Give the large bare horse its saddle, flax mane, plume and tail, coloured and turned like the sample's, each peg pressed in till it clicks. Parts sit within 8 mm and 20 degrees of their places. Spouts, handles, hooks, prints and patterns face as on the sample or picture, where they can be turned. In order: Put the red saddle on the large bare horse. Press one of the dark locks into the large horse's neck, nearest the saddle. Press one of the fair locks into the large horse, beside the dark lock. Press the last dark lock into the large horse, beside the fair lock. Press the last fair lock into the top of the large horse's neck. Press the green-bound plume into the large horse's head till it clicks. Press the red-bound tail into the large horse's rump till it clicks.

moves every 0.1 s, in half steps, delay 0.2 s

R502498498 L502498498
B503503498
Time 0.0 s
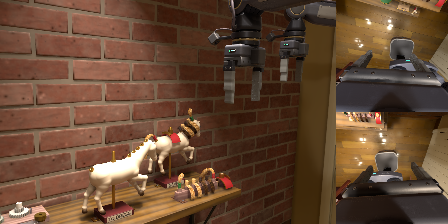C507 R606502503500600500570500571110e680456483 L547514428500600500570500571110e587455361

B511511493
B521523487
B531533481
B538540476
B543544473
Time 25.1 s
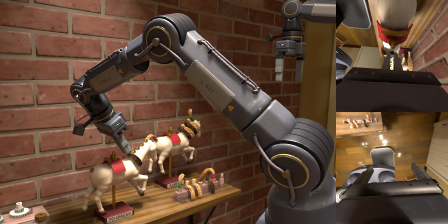C507 R604502503500600500579500561110e668455460 L470557472543584534438500579008e502479407

hold
hold
hold
hold
hold
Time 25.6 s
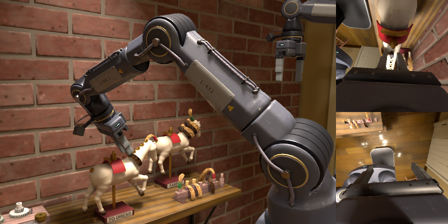C507 R604501503500600500579500561110e668455460 L471557472543584534438500579026e502479407

L493486493
L488470487
L485452485
L492444488500500502500
L515446507497500505500
L545452530494500509500
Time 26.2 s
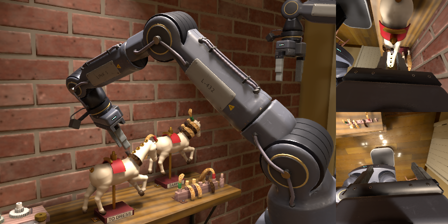C507 R604502503500600500579500561110e668455460 L468551470543584534438500579026e503478406

L572464547489500514500
L583472556486500518500
L586476558486500520500
L590480561485500522500
L590494557485500522500
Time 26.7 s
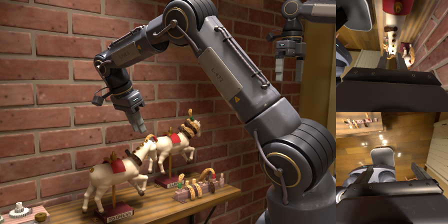C507 R604502503500600500579500561110e668455460 L482541480533590527438500579026e512470407

L591516553485500522500
L583546543485500522500
L573568531485500522500
L561586521485500522500
L553596513486500520500
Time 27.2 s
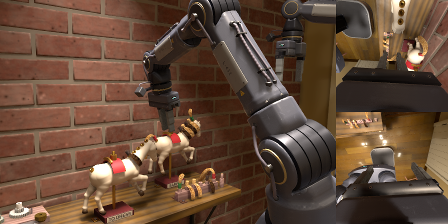C507 R604502503500600500579500561110e668455460 L504546493515598514438498579026e525465416

L545600509488500518500e525522558
L541598508489500514500
L531586506494500509500
L523574507497500505500
L514554503
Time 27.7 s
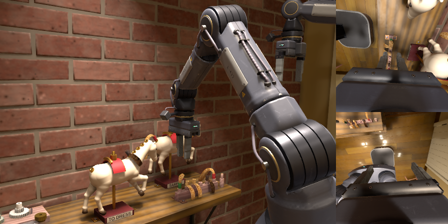C507 R604502503500600500579500561110e668455460 L516570497500600502439498579026e533469430

L508536502
L502516500
hold
L500498498
hold
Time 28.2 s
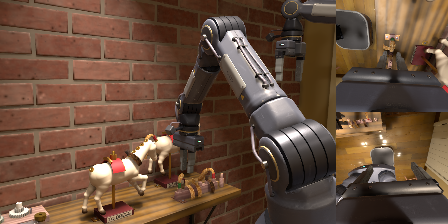C507 R604502503500600500579500561110e668455460 L518581498498600502439498579026e535473437

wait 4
L498498498
hold
hold
hold
L502512498
L502526498
L502542498
L502546500
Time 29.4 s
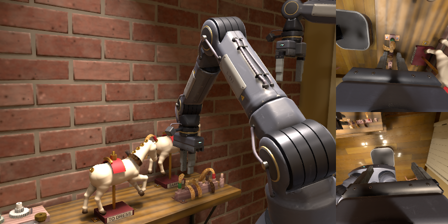C507 R604502503500600500579500561110e668455460 L518582498499600502439498579026e535474437

L502540500
L500526500
L500512498
hold
hold
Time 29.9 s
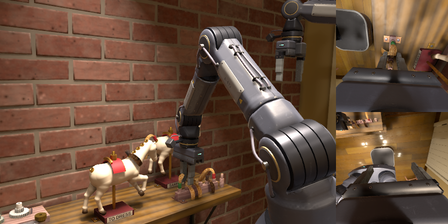C507 R604502503500600500579500561110e668455460 L519592499499600502439498579026e534479442

L500498498500500500474
hold
hold
hold
hold
hold
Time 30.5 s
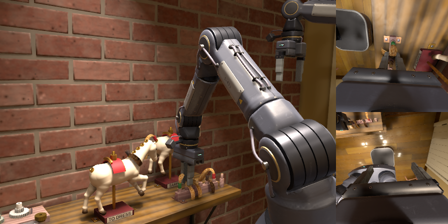C507 R604502503500600500579500561110e668455460 L519592498499600502439498579019e534479442

hold
hold
L500484498
L500464498
L500436498
L500414498
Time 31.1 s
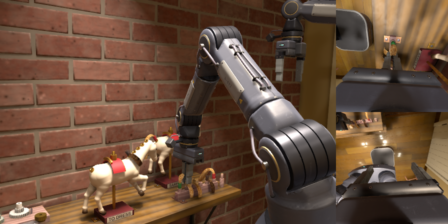C507 R604502503500600500579500561110e668455460 L519590498499600502439498579006e534478442

L496396497500500498500
L493390494501500496500
L487390493506500493500
L480392490509500487500e476470438
L464394485512500482500
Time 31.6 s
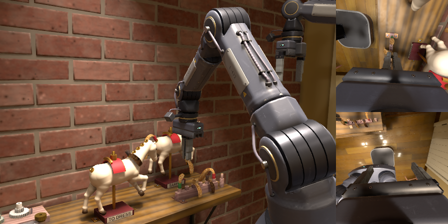C507 R604502503500600500579500561110e668455460 L518567498500600503439498579006e536469432

L451406478514500480500
L440416474515500478500
L431424468515500478500
L422442462514500480500
L417456455514500480500
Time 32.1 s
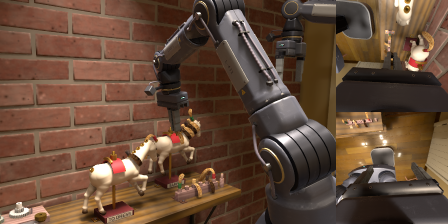C507 R604502503500600500579500561110e668455460 L506542493516598514439499579006e528464417

L413476448515500478500
L410496443517500479500
L414514442515500478500
L418526442514500480500
L428534451511500486500
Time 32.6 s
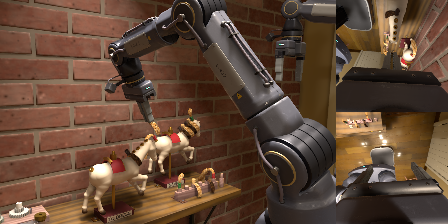C507 R604502503500600500579500561110e668455460 L484535481533590527438499579006e517467408

L441538459508500489500
L466546477
L489552492503500496500
L507544504
L511530506
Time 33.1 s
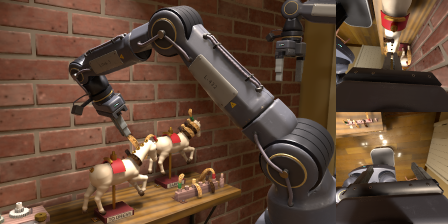C507 R604502503500600500579500561110e668455460 L470545472543584533439500579006e505475405

L509514504
hold
hold
hold
hold
hold
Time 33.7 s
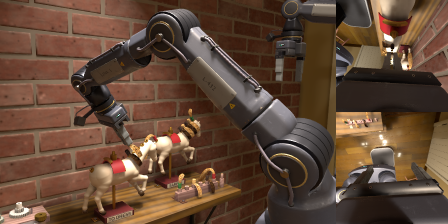C507 R604502503500600500579500561110e668455460 L471551473543584534439500579007e504477406

hold
L502498500
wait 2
L502498498
hold
L502500498
L506506501
L509516504
L513520507
L513520507
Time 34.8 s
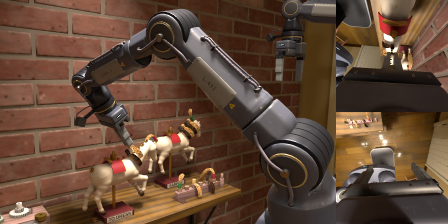C507 R604502503500600500579500561110e668455460 L472552473543584534438500579008e504477406

L513518507
L511516504
L507510504
hold
hold
L504504499500500500518
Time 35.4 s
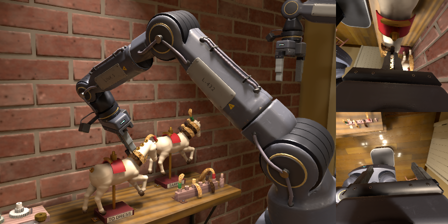C507 R604501503500600500579500561110e668455460 L474556475543584534438500579008e504477407

L502500498
hold
hold
hold
hold
hold
